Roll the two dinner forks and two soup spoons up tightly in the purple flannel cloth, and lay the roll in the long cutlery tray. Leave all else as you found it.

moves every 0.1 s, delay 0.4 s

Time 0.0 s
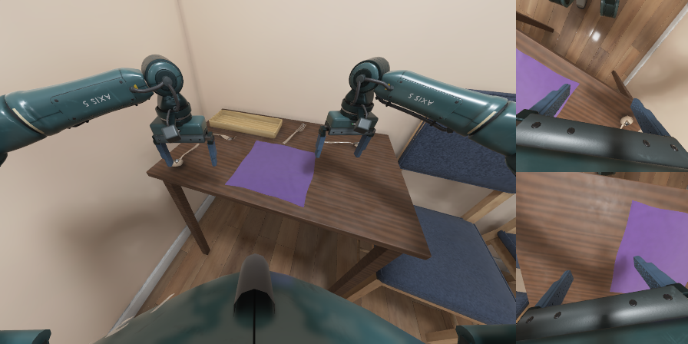C543 R558580352500600500400500499110e605535294 L453576340500600501400500499110e394532295

hold
R500498500 L500498500
R500491500e500491500 L500491500e500491500
R500483500e500483500 L500483500e500483500
R500477500e500479500 L500477500e500478500
R500474500e500477500 L500474500e500476500
R500476500e500477500 L500476500e500477500
R500478500e500478500 L500478500e500479500
R500480500e500479500 L500480500e500480500
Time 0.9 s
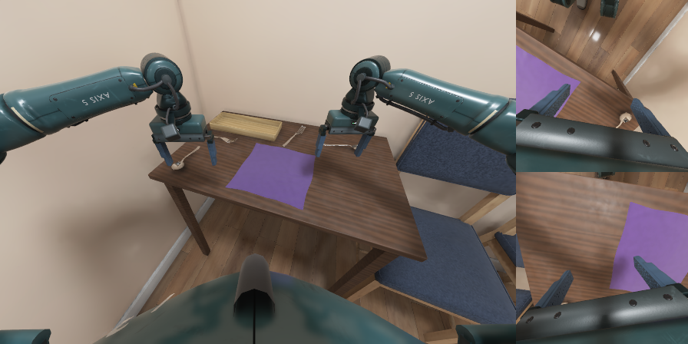C543 R558580352500600500400500499110e605536294 L453575340500600501400500499110e394533295

R500480500e500480500 L500480500e500480500
R500483500e500481500 L500484500e500481500
R500491500e501487500 L500491500e500487500
L500498500
hold
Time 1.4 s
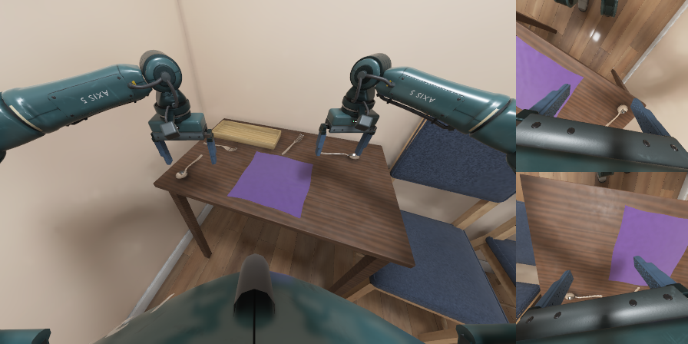C543 R558579352500600500400500499110e605536294 L453574340500600501400500499110e394533295

hold
hold
hold
B503501499
B513503495
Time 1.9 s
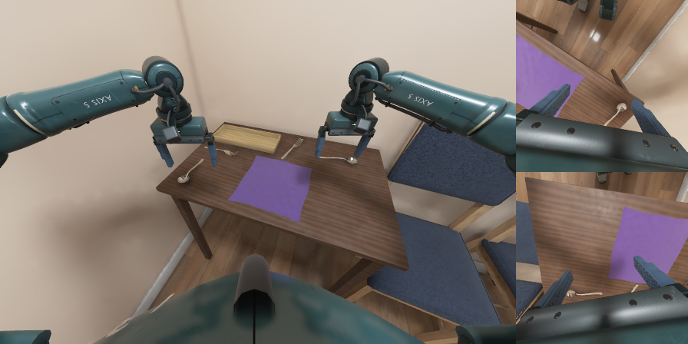C543 R558581352500600499400500499110e605535294 L453577340500600501400500499110e394532295

B525506489
B537509484
L500501502 B546511481
B554512478
B558513475
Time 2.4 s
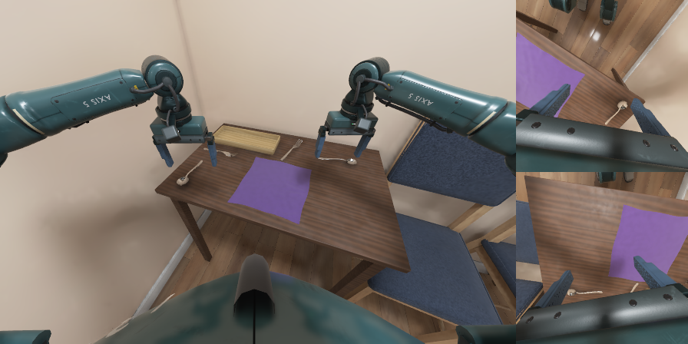C543 R558580353500600500400500499110e605536294 L453576340500600501400500499110e394532294

B560514474
B560514475
B557513476
B551512478
B542510482
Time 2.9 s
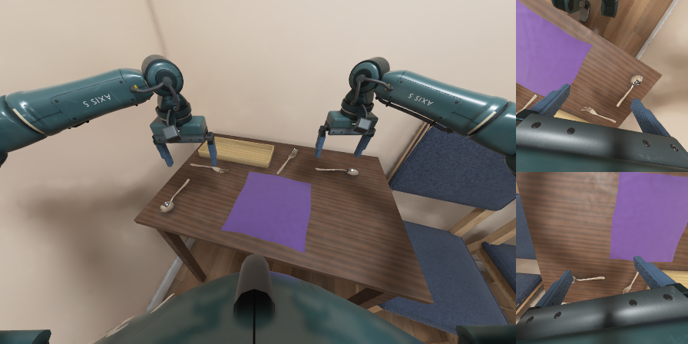C543 R558580352500600500400500499110e605535292 L453576340500600501400500499110e394532291

B532507487
B520504492
B509502496
hold
hold
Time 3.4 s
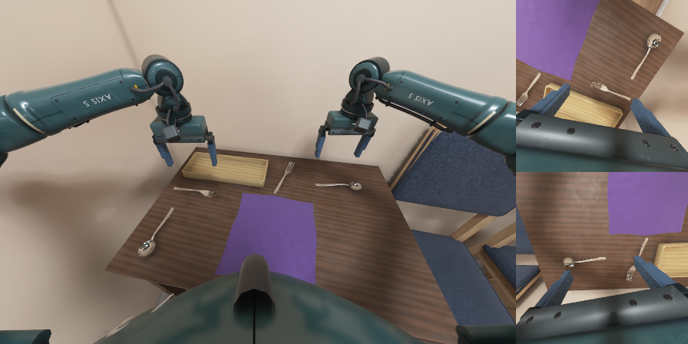C543 R558580352500600499400500499110e605535292 L453576340500600501400500499110e394532292

hold
hold
hold
hold
hold
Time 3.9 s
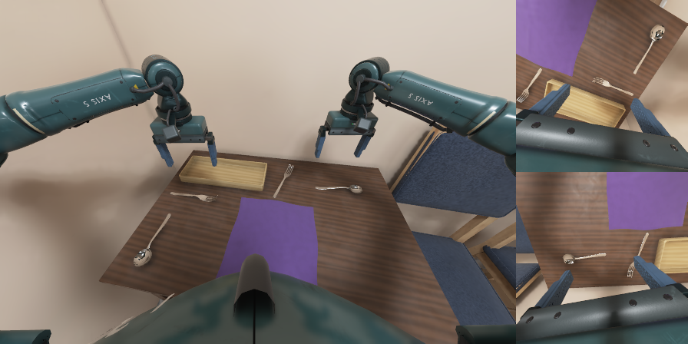C543 R558580352500600500400500499110e605535294 L453576340500600501400500499110e394532295

L501501500
L504502499499499498500
L508503497498499496500
L512504495496498494500e500499500
L517506494495497492500e503497502
L522507493494495490500e503498502
L526506492492494488500e504501503
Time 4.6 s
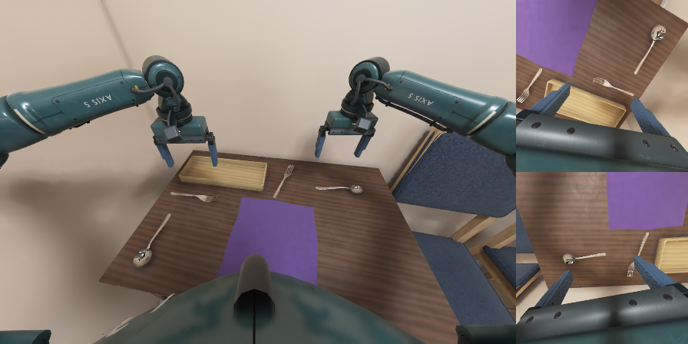C543 R558580352500600500400500499110e605535294 L454577340501600500400501498110e394533295

L529505491490492486500e504501503
L532504490489490484500e501501501
L535501491488488483500e504501503
L537499492486486482500e504502503
L539495495485484482500e503501502
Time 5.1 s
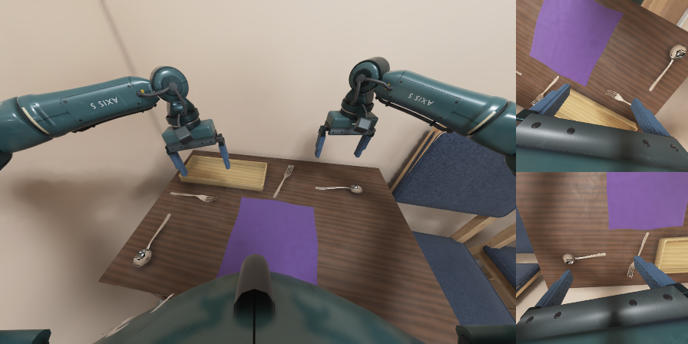C543 R558580352500600500400500499110e605535294 L464580336518598490402517490110e395532296

L540490499484482481500e506500504
L540487503482480480500e506500504
L539483508482478481500e506500504
L537480514481476481500e506500504
L534478519480475481500e506500504
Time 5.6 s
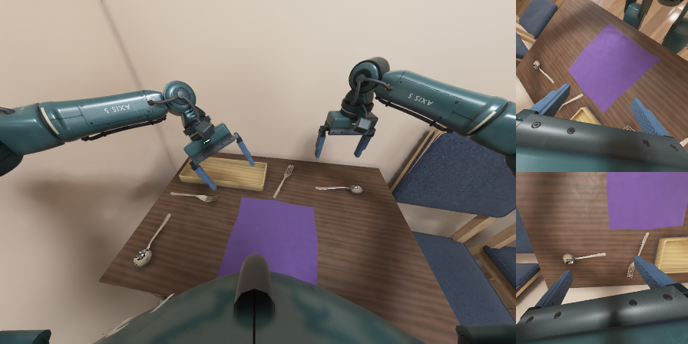C543 R558580352500600500400500499110e605535294 L484580332552582477418541460110e397533298

L531477524480474482500e505499503
L526479528479473484500e507498504
L521482532479472485500e507499504
L516486534479472487500e506497503
L510492534478472489500e508495504
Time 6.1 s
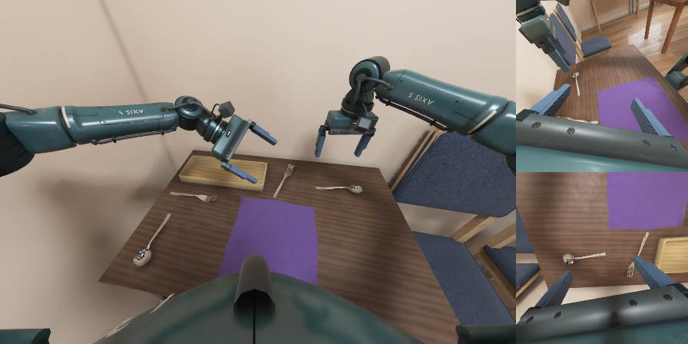C543 R558580352500600500400500499110e605535294 L505570338586548484461541418110e401532300

L505500534477472492500e507495503
L500509531477472495500e507496503
L494515528476472498500
L490522522475473500500
L486528517473473502500e508495503
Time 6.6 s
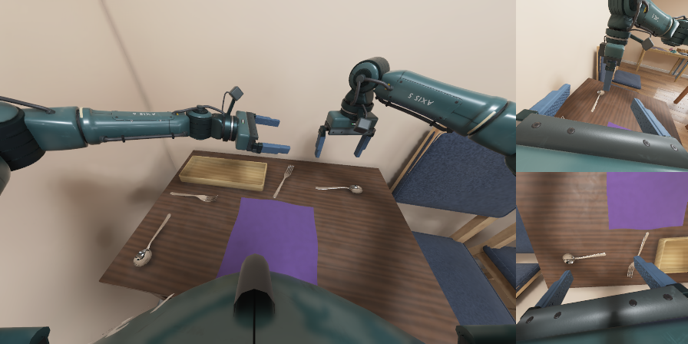C543 R558580352500600500400500499110e605535294 L516561355595523519519506402110e405531302

L481533512471473503500e508495503
L477534507470472504500e507494502
L472534503469471504500e507494502
L469534499469469503500e507494502
L467532495469468502500e507495502
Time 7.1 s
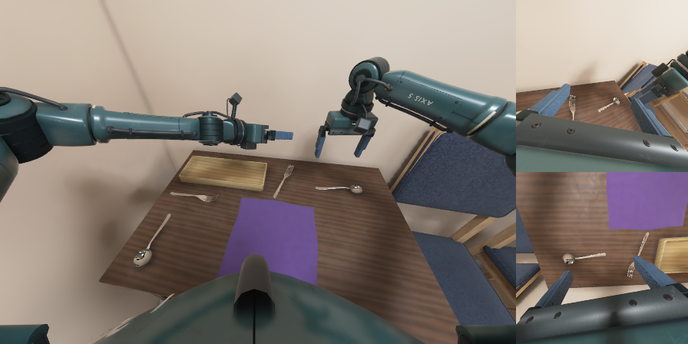C543 R558580352500600500400500499110e605535294 L512571369577538552564463433110e409528304

L465528490470467502500e505495501
L466523486471466502500e506494501
L468518484473466503500e507496502
L470514482475466503500e506498502
L474510481478468503500e505497501
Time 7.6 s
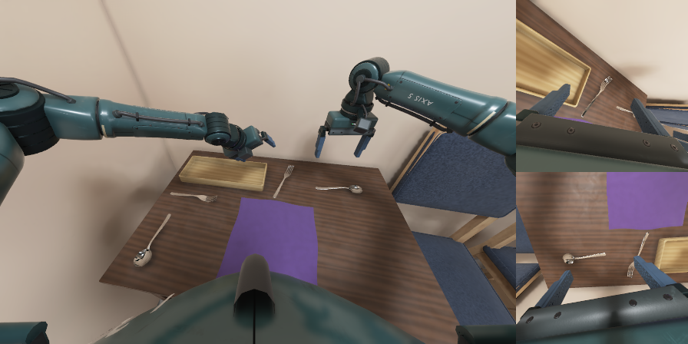C543 R558580352500600500400500499110e605535294 L496590370542574553585447506110e413525305

L478506482480471503500e505496501
L483503483483475503500e504498501
L486501484486479503500e503499501
L489500486489483503500e503499501
L492499489491487503500e504498501
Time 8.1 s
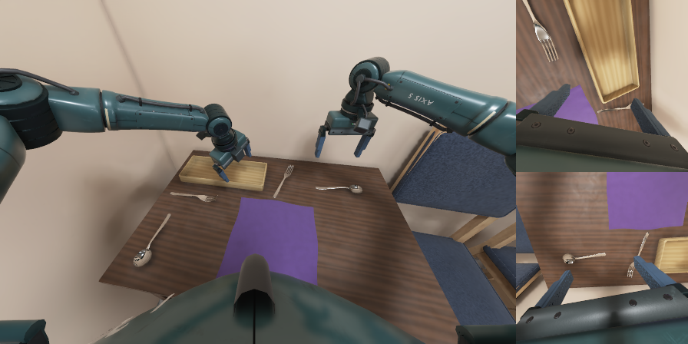C543 R558580352500600500400500499110e605535294 L479599361512596526557472577110e416523305

L495499492494491502500
L497499495496494501500
hold
hold
hold
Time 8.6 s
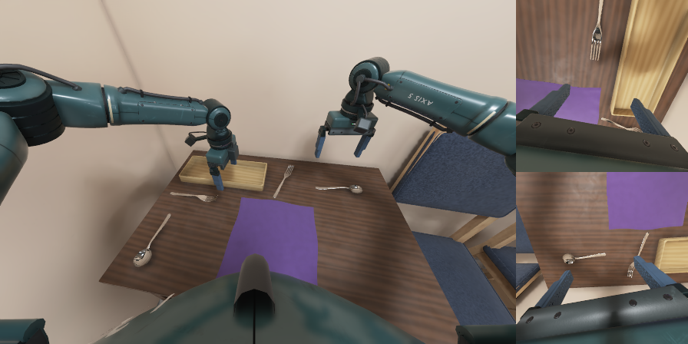C543 R558580352500600500400500499110e605535294 L472600353501600503524496597110e417522306

hold
R498502499500500501500
R494504498499501503500
R491506497498502505500
R487508496497502507500
R484510494497502509500
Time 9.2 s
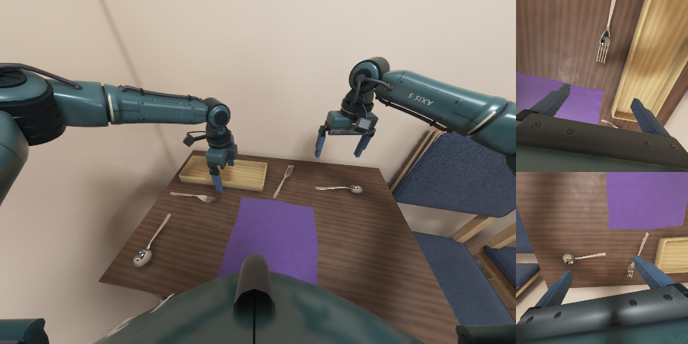C543 R558580352500600500400500499110e605535294 L471600352500600500519500598110e417522306

R481512493496503511500
R478512492495505512500e501518498
R475512491494506514500e501522497
R473512489493507516500
R471511488492508517500
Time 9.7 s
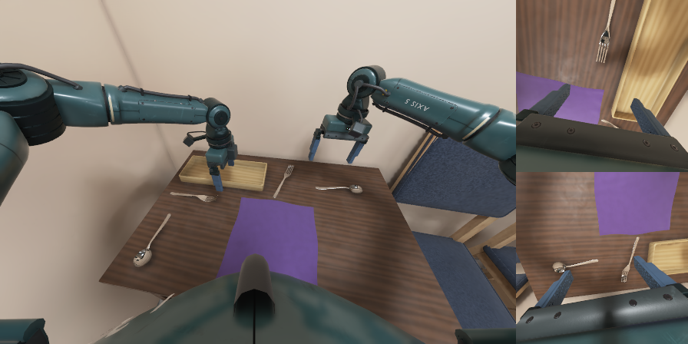C543 R552584350489599496401489502110e605539294 L471600352500600500519500598110e417522306

R470508487491509519500
R470506487489511520500e502526492
R471504488487512521500e501529491
R472501489485514522500e501529489
R475497491484516522500e502527487
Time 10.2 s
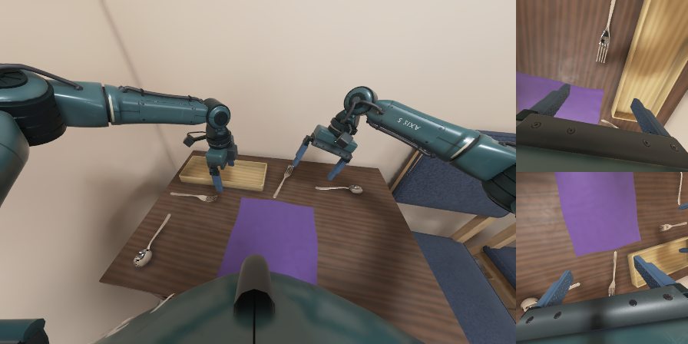C543 R538591345461591487409463517110e605549293 L471600352500600500519500598110e417522306

R478494493482516522500e503526484
R482492496480518523500e502527483
R489491501479519523500e503528479
R495490504477520523500e503527476
R500487509473522525500e503525474
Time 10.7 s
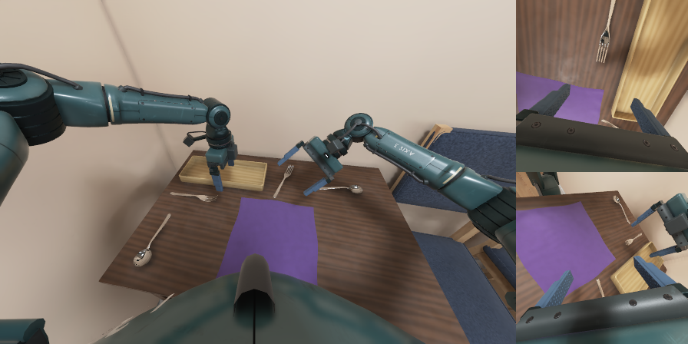C543 R522592339425563482438440550110e607564287 L471600352500600500519500598110e417522306

R501479515473521527500e502519479
R495470520478517526500e500507493
R486462522485511522500e498494509
R480461523489508517500e496485519
R479465523490507512500e496479523
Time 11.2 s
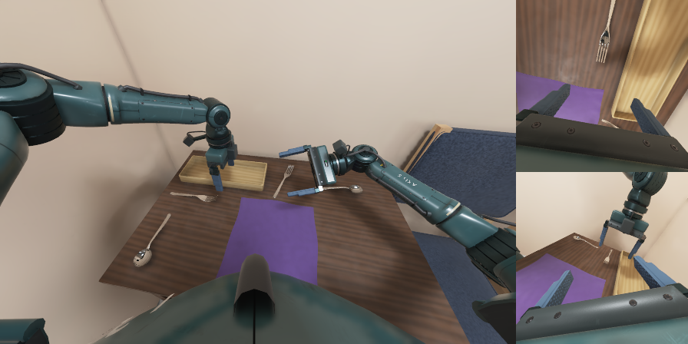C543 R517586340402518499491455589110e608578275 L471600352500600500519500598110e417522306

R481472524489508509500e497476522
R484479525487509506500e497475521
R487488526486509503500e497473519
R490495527485510500500e497471518
R494503526484511497500e498470515
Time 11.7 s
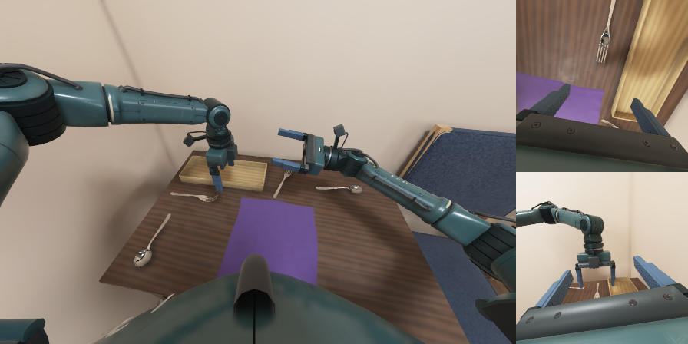C543 R510568352404483521523487596110e607574280 L471600352500600500519500598110e417522306

R498510524483511495500e499469512
R503515523482512493500e498469511
R508521522481513491500e498473508
R514527521478514490500
R520533519474515490500
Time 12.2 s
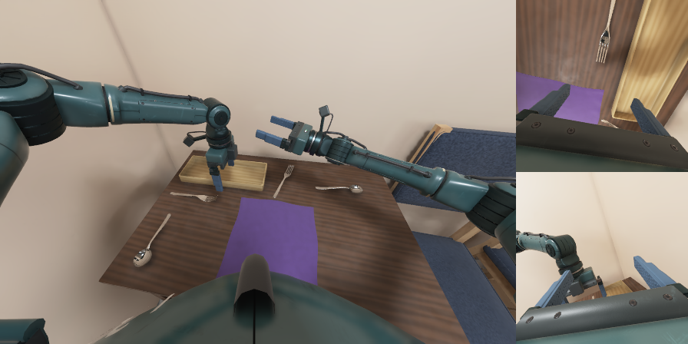C543 R503562367410489543541514590110e605559290 L471600352500600500519500598110e417522306

R526539516471517490500e496473506
R529541510470518490500e495481505
R531542502469519491500e495483504 Le500499500
R532537494469519491500e494483504
R532534488470518491500e496485502
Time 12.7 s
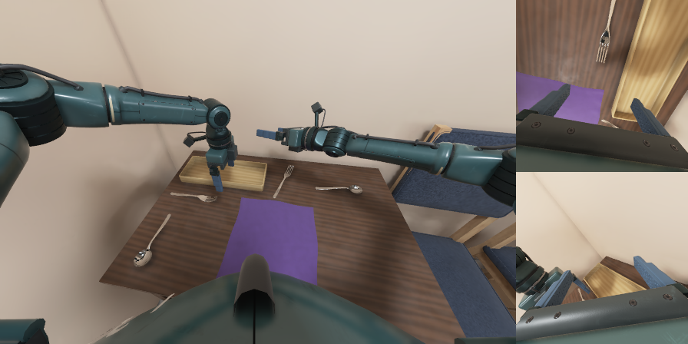C543 R509576379425525562566537565110e604544295 L471600352500600500519500598110e417522306

R529527483473517492500e494483503
R527523480475515492500e495486502
R525517479477514493500e495488502
R523513477479512493500e495488502
R520509477481511494500e496489501
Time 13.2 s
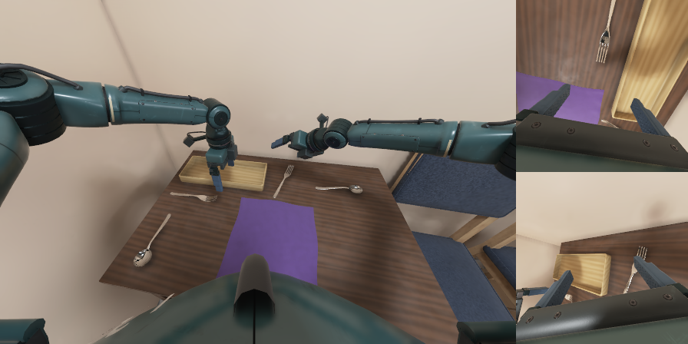C543 R526597378455571555588547512110e601534297 L471600352500600500519500598110e417522306

R517506479483509494500e496491501
R514504481486508495500e495492502 L500500500
R511502483488507496500e496492501
R510500486490505496500
R508500489492504497500
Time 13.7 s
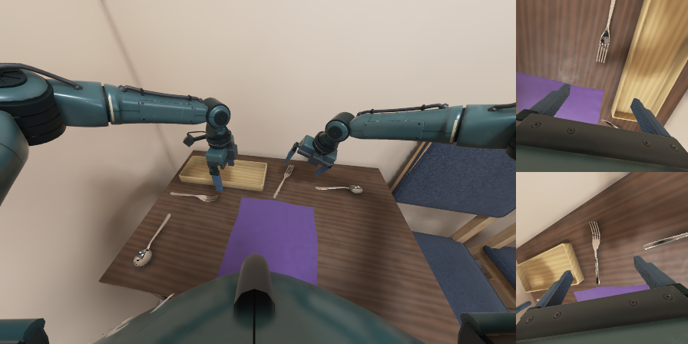C543 R540606366476593528591532471110e599527298 L471600352500600500519500598110e417522306

R505500492494503498500
R503499495
R501499498499500499500
hold
hold
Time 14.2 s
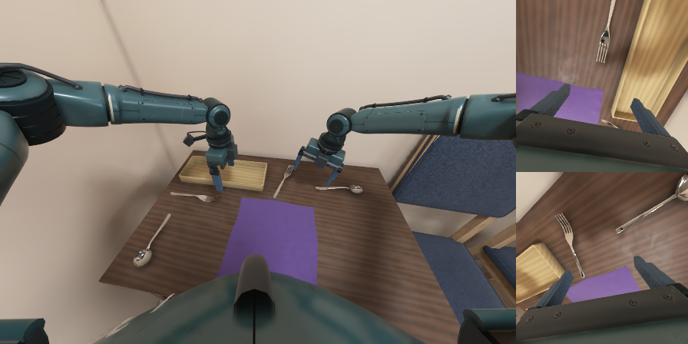C543 R546607357486599509588517455110e597524298 L471600352500600500519500598110e417522306

R492503506500500500486
R482506512500501500461e480503513
R473509518e471506517
R468511521500500500460e466513519
R467511522500500500461e464514517
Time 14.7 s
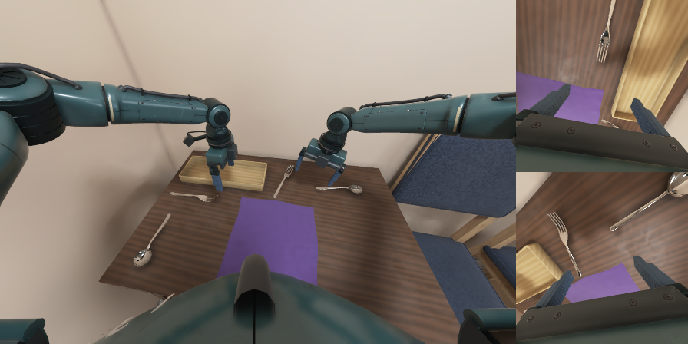C543 R547606356488599507588514454110e597523298 L471600352500600500519500598110e417522306

R468510521500500500460
R474509517500500500467
R482506512
R491503506
hold
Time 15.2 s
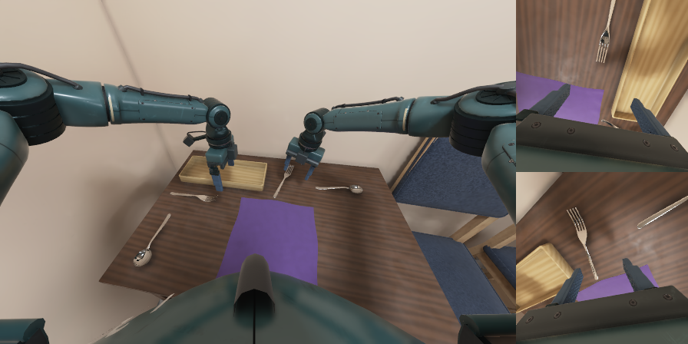C543 R532611366488599506587514453068e581528307 L471600352500600500519500598110e417522306

hold
hold
R501510501
R501520502500500500497
R500525502
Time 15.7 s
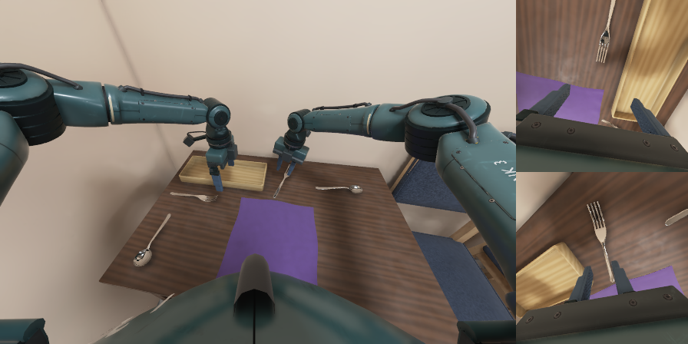C543 R524614371488599506587513453035e571534310 L471600352500600500519500598110e417522306

R500525501
R500522501e494512500
R500518501e494509500
R499516501e494510500
R499514501e494509500
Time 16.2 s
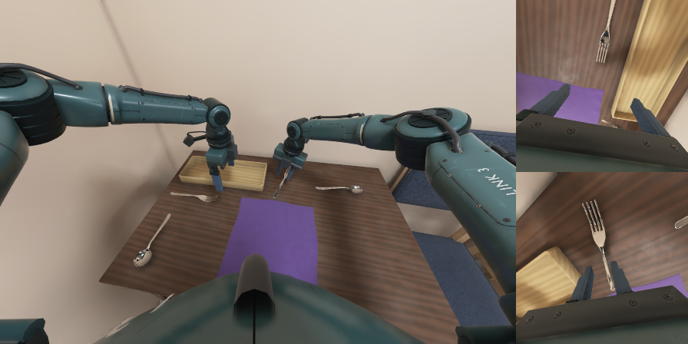C543 R524623372488599506587513453032e570539311 L471600352500600500519500598110e417522306

R499509500
hold
hold
hold
R500502500501500501483
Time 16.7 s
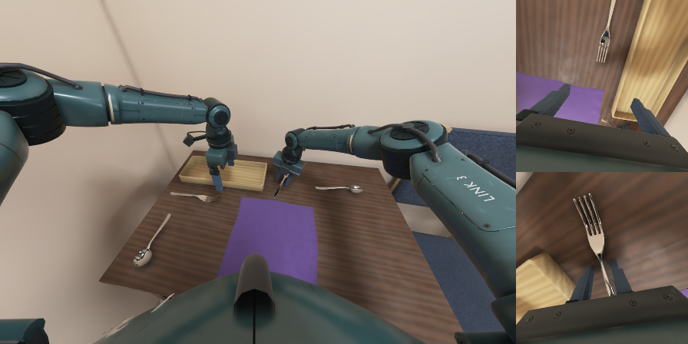C543 R524631373488599506587513453033e566544311 L471600352500600500519500598110e417522306

R500499500501500501468
R499498501
hold
R500498500
hold
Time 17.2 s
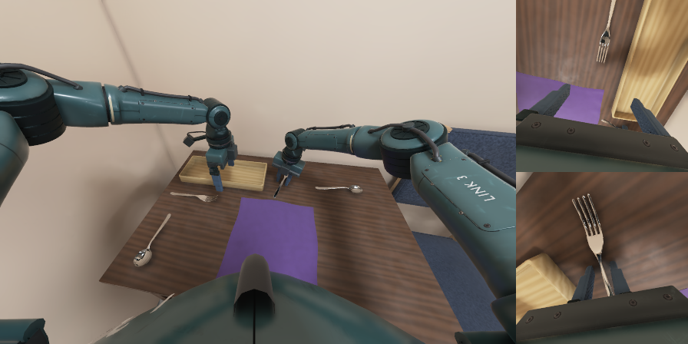C543 R524631372489599506587513453024e566544311 L471600352500600500519500598110e417522306

hold
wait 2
R500488498
R500475495
R500465490500501500500
R498463484499505500500e516468495
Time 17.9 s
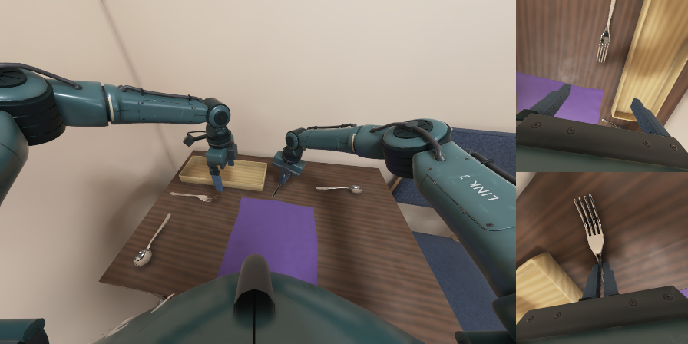C543 R524630372488599507587514453007e567543311 L471600352500600500519500598110e417522306

R495474478499515500500e512469495
R493490473499524500500e511480495
R491500469500529500500e508486496
R490503467500530500500e506491497
R489504465499530500500e503494498
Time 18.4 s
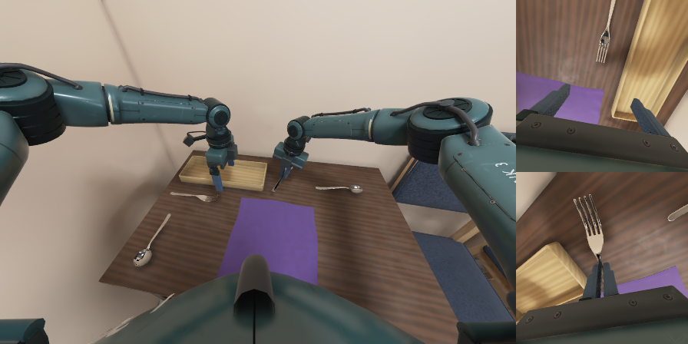C543 R523616368488599507585514450007e573532310 L471600352500600500519500598110e417522306

R488504465499530500500
R489504465499530500500e496494500
R489504465500530500500e497500501
R489505466500530500500
R490506468500529500500
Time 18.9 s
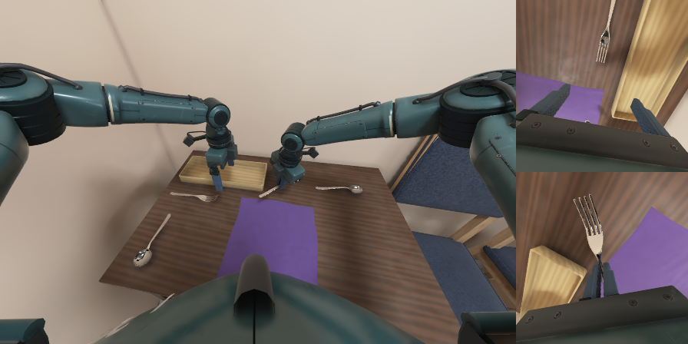C543 R518615351493599512549514414007e577524308 L471600352500600500519500598110e417522306

R492510474500523500500
R495517481499516500500
R498521490499509500500
R499523497
R500519500
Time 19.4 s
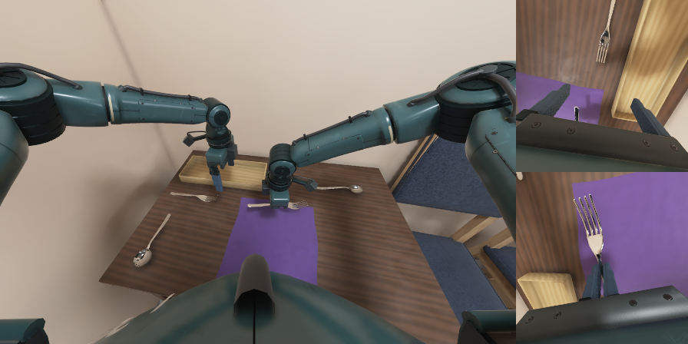C543 R512617332501599514496514401007e574523308 L471600352500600500519500598110e417522306

R500514500
R500507500
hold
hold
R500500500500500500510 L490504500500500500490
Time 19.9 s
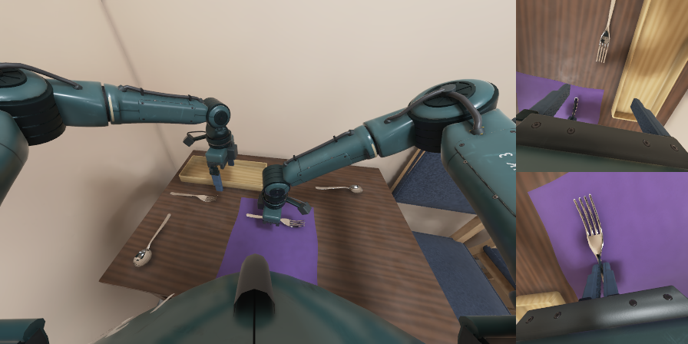C543 R510628327503599513481514403007e569529310 L471600352500600500519500598110e417522306

R500498500500500500509 L479508501500500500471
R499489498 L469512501
R500477497 L463515502500500500460e477505491
R504468499 L459516502500500500460e476507490
R510465501500500500504 L458516501500500500460e476507489
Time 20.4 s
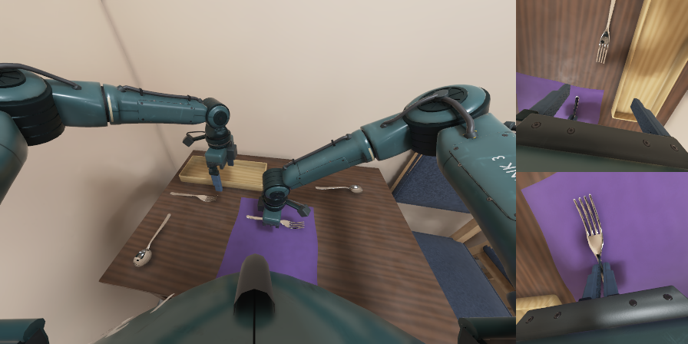C543 R510630327503599513481514403009e569530310 L469600352500600500519500598110e416522305

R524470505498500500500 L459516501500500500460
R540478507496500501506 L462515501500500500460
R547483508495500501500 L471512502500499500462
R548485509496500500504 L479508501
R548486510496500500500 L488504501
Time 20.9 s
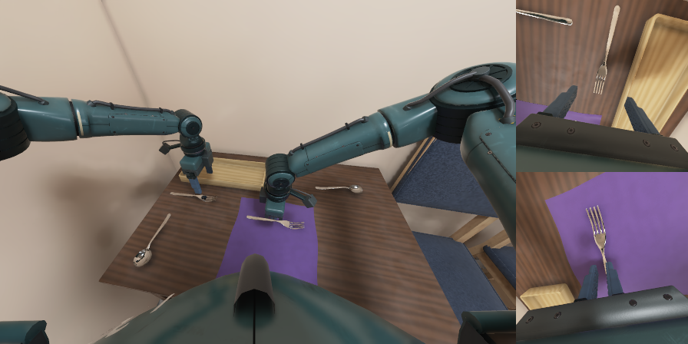C543 R512617326503599514481514403016e574522308 L449609353500600500519500598082e404526300

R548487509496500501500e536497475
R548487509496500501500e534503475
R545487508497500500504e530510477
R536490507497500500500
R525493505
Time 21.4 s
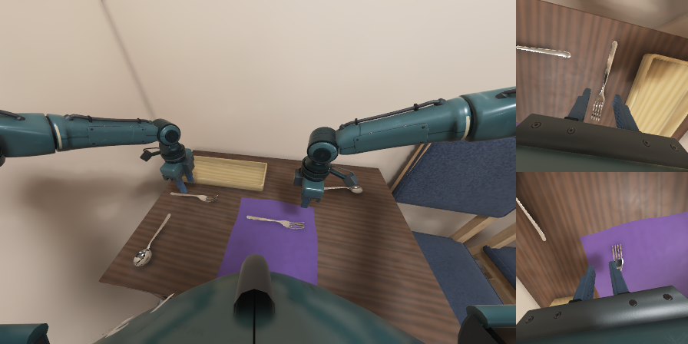C543 R534607330501600507481507402026e597519297 L435614353500600500518500598041e396530296

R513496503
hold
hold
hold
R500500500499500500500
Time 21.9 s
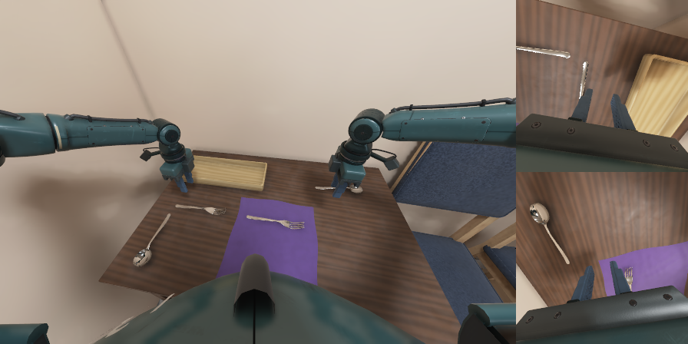C543 R558601334500600500481500402030e611521286 L435614353500600500518500598035e396530296

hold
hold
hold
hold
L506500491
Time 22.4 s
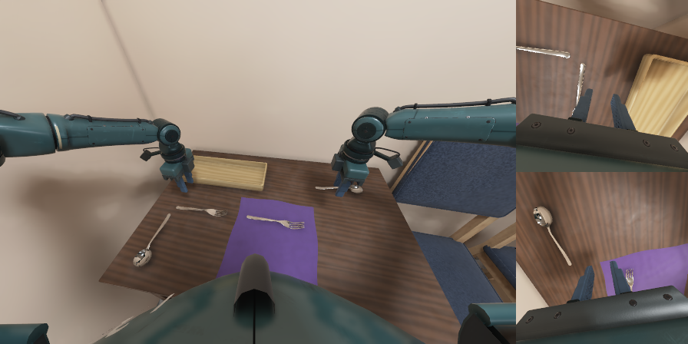C543 R560600335500600500481500402030e611521285 L435614353500600500518500598035e396530297

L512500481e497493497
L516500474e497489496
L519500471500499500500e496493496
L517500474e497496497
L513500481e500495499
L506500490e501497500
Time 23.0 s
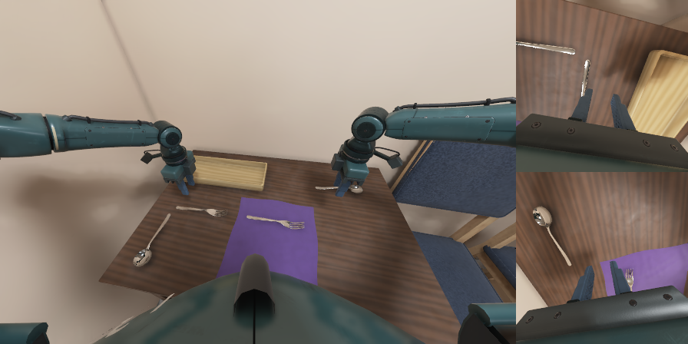C543 R560600335500600499481499402030e611521285 L438614349500600500518500598035e396528296

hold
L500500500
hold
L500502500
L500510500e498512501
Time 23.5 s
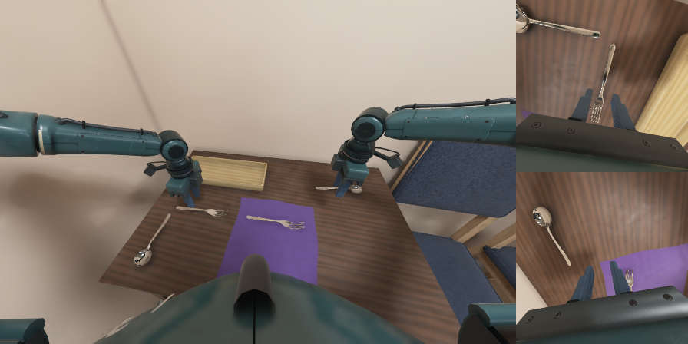C543 R560600335500600499481499402030e611521285 L445614338500600500517500598035e395525294

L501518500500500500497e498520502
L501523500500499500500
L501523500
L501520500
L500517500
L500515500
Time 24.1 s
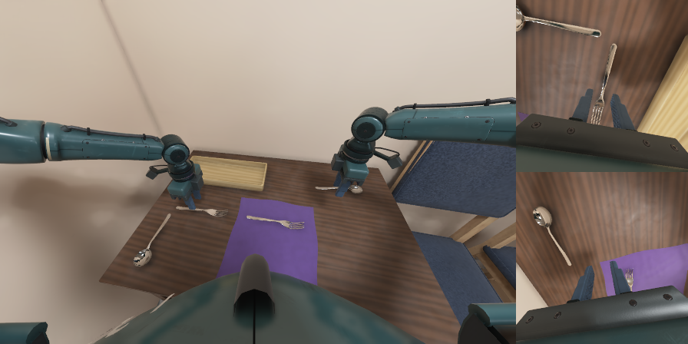C543 R560600335500600499481499402030e611521285 L445618337500600500517500598032e394530295

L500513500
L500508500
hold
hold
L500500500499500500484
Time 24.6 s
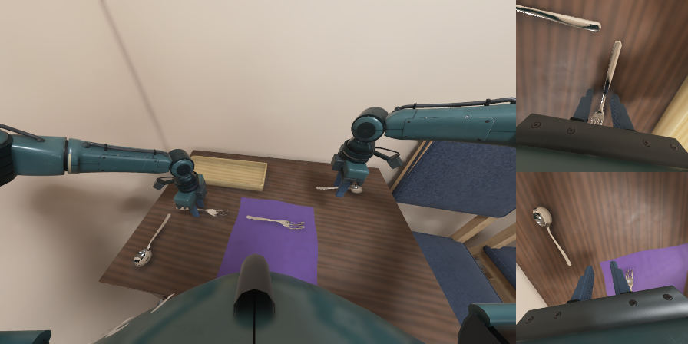C543 R560600335500600499481499402030e611521285 L446629338500600500517500599032e396536297

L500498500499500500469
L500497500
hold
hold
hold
